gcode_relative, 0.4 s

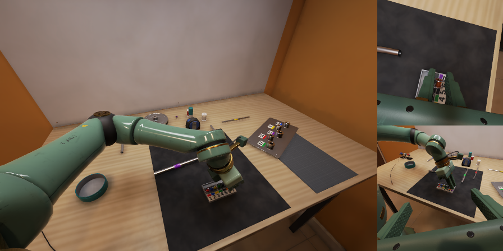R 372 -188 216, 27 90 -35, 96 -21 19, 110. L 512 44 40, 33 -31 -89, -68 -74 1, 20. Base. Camera 195 41 471, 72 37 -59, 46 -89 0

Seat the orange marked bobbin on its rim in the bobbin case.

T2 G91 G1 X1.3 Y3.4 Z-2.6 A0.0 B0.0 C0.0 S16.0
